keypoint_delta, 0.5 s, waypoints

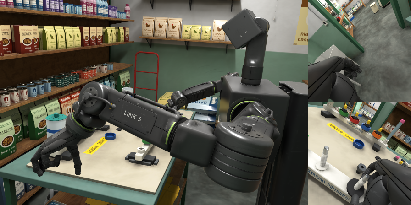R 42 532 1325, -5 98 -20, -97 0 25, 18, tips 14 18 91, 15 59 91, 5 38 54, -9 35 48, -18 35 44. L -203 333 553, 0 100 0, 100 0 5, 69, tips 13 2 105, 20 -80 105, 5 -80 105, -8 -33 55, -18 -33 50. Base. Camera 598, 1 28 96, 100 -5 0

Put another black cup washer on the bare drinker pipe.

R501501499503499500495499503t500499500i500501500m500500500r500500500l500499501 L500500500495500500504500500t500499500i500500500m500500500r500499499l500500500 B500500500
